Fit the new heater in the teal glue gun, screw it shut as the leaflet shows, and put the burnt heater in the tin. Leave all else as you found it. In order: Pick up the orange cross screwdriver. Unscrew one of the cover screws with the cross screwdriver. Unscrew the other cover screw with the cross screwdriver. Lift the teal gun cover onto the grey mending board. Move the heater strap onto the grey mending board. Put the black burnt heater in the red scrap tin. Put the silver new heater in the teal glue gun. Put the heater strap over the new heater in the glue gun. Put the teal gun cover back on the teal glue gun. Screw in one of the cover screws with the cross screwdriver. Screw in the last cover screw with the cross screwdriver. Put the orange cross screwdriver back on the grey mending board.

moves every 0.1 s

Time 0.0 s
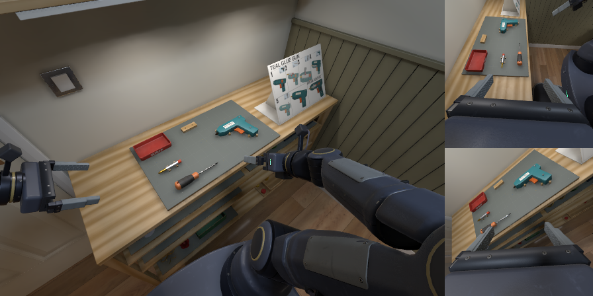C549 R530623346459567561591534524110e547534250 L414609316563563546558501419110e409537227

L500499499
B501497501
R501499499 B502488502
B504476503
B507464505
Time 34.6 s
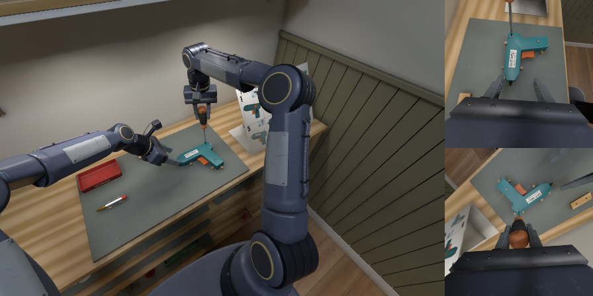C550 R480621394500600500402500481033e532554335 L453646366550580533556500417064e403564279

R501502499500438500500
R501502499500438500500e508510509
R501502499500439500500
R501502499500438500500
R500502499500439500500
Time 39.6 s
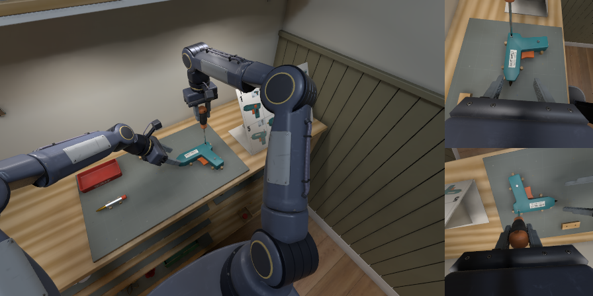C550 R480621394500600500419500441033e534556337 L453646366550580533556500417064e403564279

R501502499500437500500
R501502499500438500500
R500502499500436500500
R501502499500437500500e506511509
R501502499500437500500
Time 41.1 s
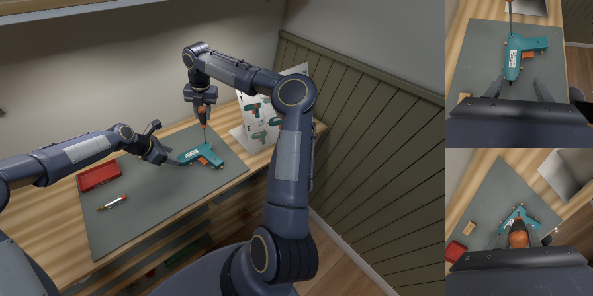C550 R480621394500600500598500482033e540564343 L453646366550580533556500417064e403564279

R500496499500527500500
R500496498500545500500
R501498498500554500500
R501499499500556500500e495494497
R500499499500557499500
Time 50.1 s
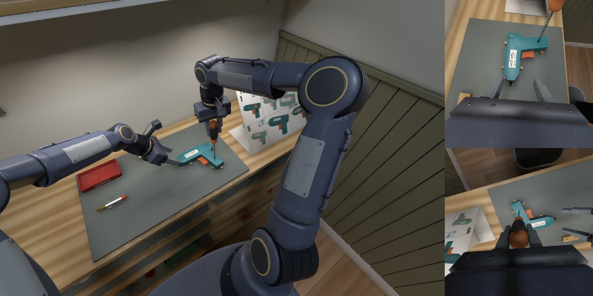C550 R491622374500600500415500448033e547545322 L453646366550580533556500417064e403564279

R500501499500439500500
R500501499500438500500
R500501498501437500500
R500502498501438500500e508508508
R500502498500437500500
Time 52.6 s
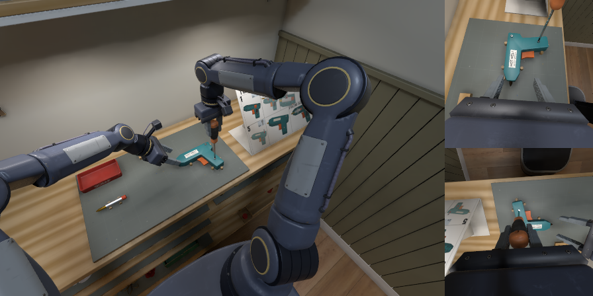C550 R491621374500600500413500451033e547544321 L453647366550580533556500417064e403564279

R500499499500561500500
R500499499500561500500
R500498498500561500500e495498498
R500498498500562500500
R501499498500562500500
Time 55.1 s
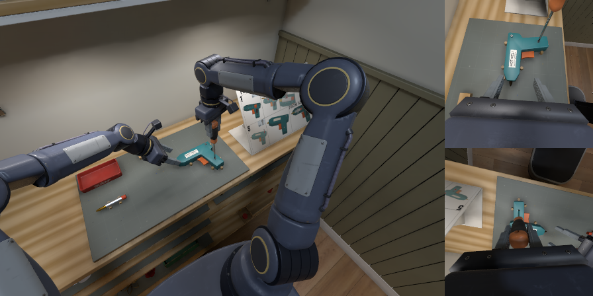C550 R491622374500600500445500416033e548546323 L453646366550580533556500417064e403564279

R501502498500438500500
R501502498500437500500
R501502498500437500500e509509508
R501502499500436500500
R501502499500437500500
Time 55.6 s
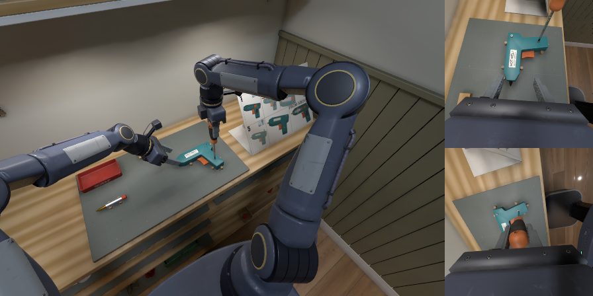C550 R491622374500600500552500414033e552549326 L453646366550580533556500417064e403564279

R501502499500438500500
R501502498500437500500e509512510
R501502499500442500500
R501502499500463500500
R501502499500484500500
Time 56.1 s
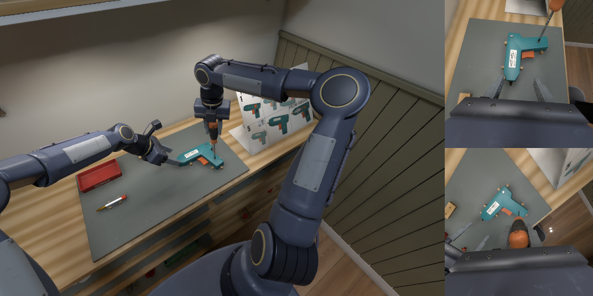C550 R491621374500600500600500494033e555554330 L453646366550580533556500417064e403564279

hold
hold
R501499499500502500500
R501496499500509500500
R500496499500528500500
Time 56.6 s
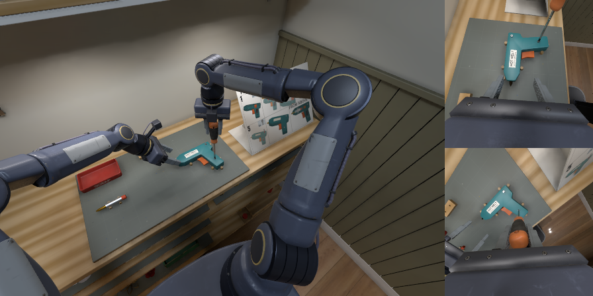C550 R491621374499600500600501491033e555553329 L453646366550580533556500417064e403564279

R499497499500548500500
R499498499500558500500
R500498499500561500500e493494496
R500499499500560500500
R500499499500561500500
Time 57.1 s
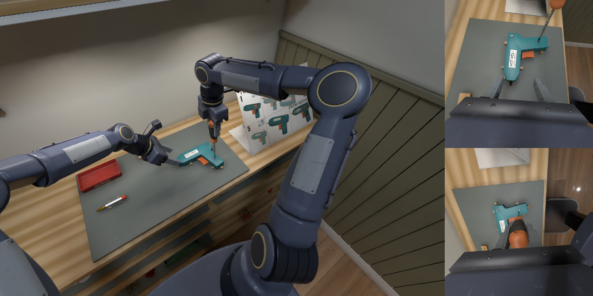C550 R491621374500600500547500412033e552549326 L453646366550580533556500417064e403564279

R500499499500561500500
R499499499500561500500
R500499499500560500500
R500498499500560500500
R500499498500562500500e495497498
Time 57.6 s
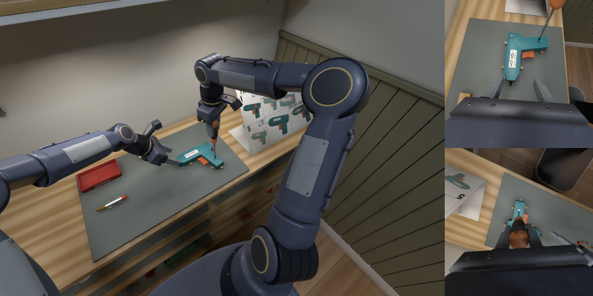C550 R491621374500600500442500418033e548545322 L453646366550580533556500417064e403564279

R500499499500561500500
R501499499500561500500
R500499499500561500500
R500499499500560500500
R500499499500562500500
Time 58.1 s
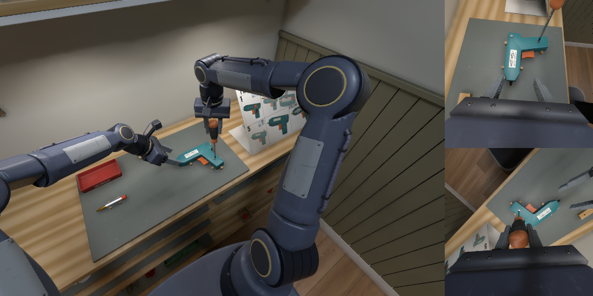C550 R491621374500600500401500515033e545543320 L453647366550580533556500417064e403564279

R501498499500562500500
R501499498500560500500
R500499498500561500500
R500499498500562500500e496498498
R500499499501561500500
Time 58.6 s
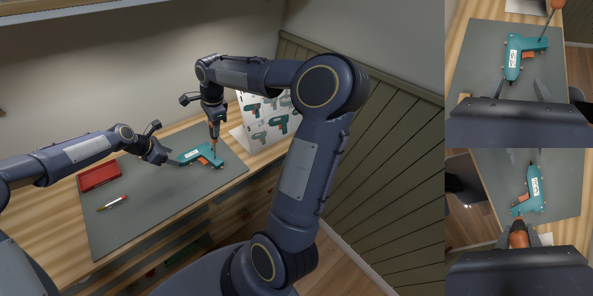C550 R491621374500600499469501595033e542541317 L453647366550580533556500417064e403564279

R501500499501558500500
R500501498500536500500
R500503498500509500500
R500503499500478500500
R500502499500453499500
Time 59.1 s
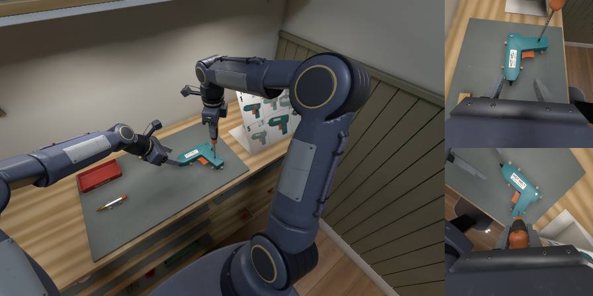C550 R491621374499600500511500599033e541540317 L453647366550580533556500417064e403564279

R500502500500439499500
R501501499500438500500
R501501499500437500500e508506508
R500501499500438500500
R500501500500437500500
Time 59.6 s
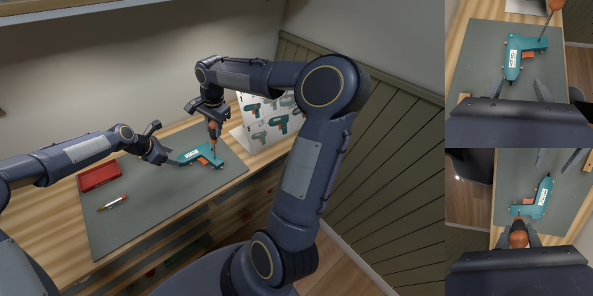C550 R491622374500600500416500555033e544543319 L453647366550580533556500417064e403564279

R500501499500437500500
R500501499500438500500
R500501499501437500500
R500501499500438500500
R500501499500438500500e508508509
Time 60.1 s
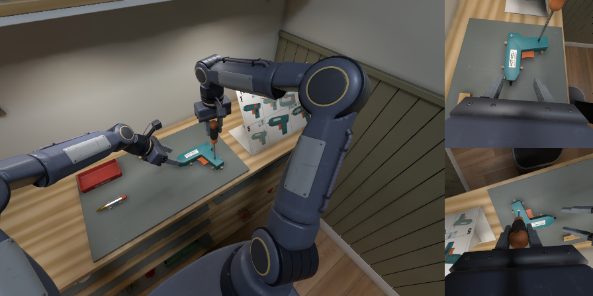C550 R491622374500600500414499449033e546545322 L453647366550580533556500417064e403564279

R500501499500437500500
R500501498500437500500
R500501498501438500500
R500501498500438500500
R501501499500437500500e508510509
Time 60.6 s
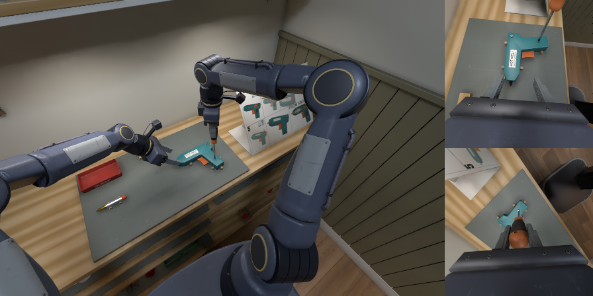C550 R491622374500600500508500400033e550548325 L453647366550580533556500417064e403564279

R501501499500437500500
R501501498500437500500
R501501498500437500500
R501501498500438500500e509512510
R501501499500442500500
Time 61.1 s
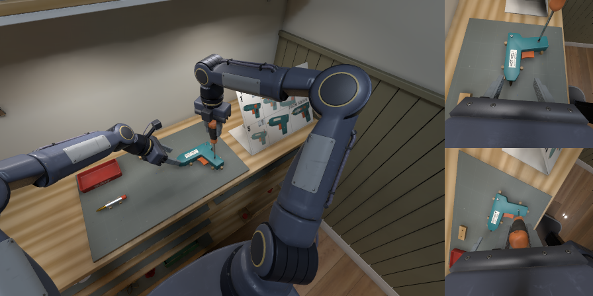C550 R491621374500600500593500464033e554552328 L453646366550580533556500417064e403564279

R501499499500465500500
R501496499500493500500
R500496499500525500500
R500497499500548500500
R499498499500559500500
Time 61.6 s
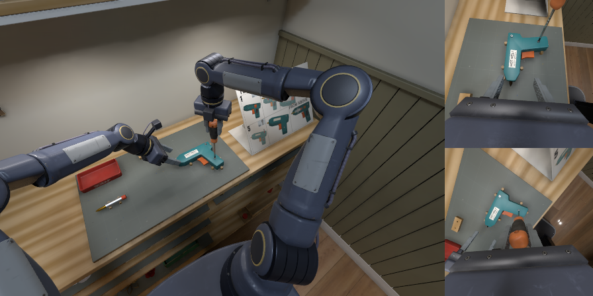C550 R491621374500600500591500459033e554551328 L453646366550580533556500417064e403564279

R499498499500560500500
R499499499500562500500e493494497
R500499499500560500500
R501499499500561500500
R500499499500561500500
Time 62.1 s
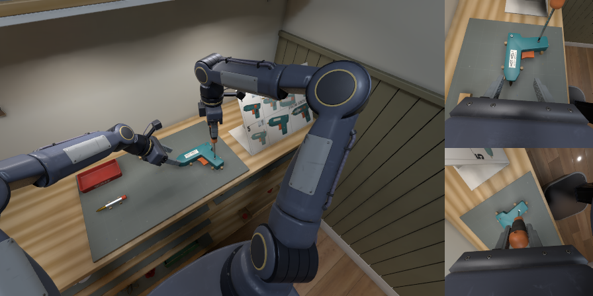C550 R491621374500600500506500400033e550548324 L453647366550580533556500417064e403564279

R500499499499562500500
R500499499500562500500
R500499499500562500500
R500499499500562500500e494497497
R500498499500561500500
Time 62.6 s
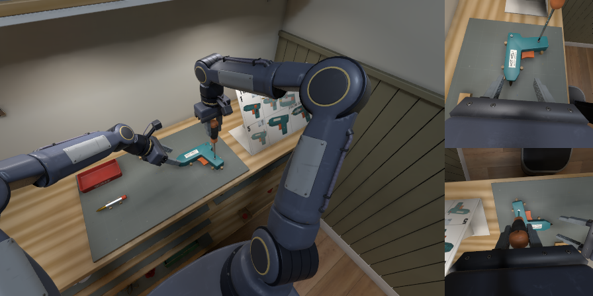C550 R491621374500600500413500451033e547544321 L453647366550580533556500417064e403564279

R501498499500561500500
R500499498500562500500
R500499498500562500500
R500499499500561500500
R501499499500560500500e496498498
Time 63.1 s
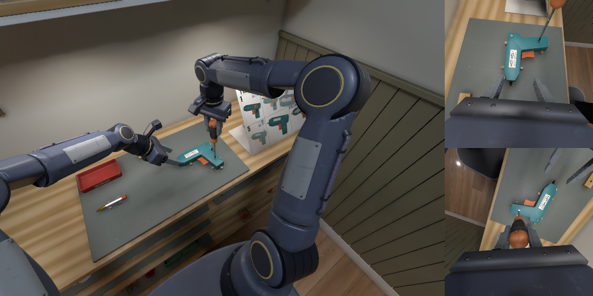C550 R491621374500600500418500557033e543542318 L453647366550580533556500417064e403564279

R501499498500560500500
R500499498500561500500
R500499499500562500500
R500499499500556500500
R500499499500536500500
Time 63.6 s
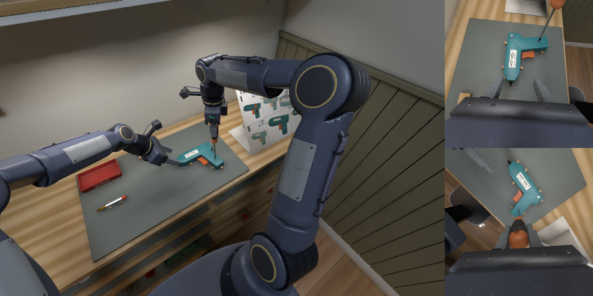C550 R491621374500600499511501599033e540540316 L453647366550580533556500417064e403564279

R500499498500514500500
hold
hold
R500501499
R500504499501496500500
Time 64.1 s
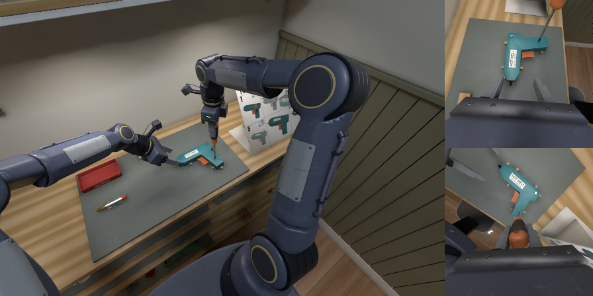C550 R491621374499600500523500597033e540540316 L453647366550580533556500417064e403564279

R500503499501475500500
R500501499500453499500
R500501500500441499500e506506509
R501501500500437500500
R501501499500438500500
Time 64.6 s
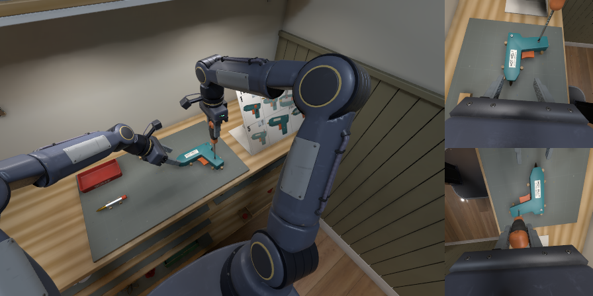C550 R491621374499600500439500579033e543542318 L453647366550580533556500417064e403564279

R500501499500437500500
R500501499500437499500
R500501499500437500500
R500501499500438500500
R500501499501438500500e508507508
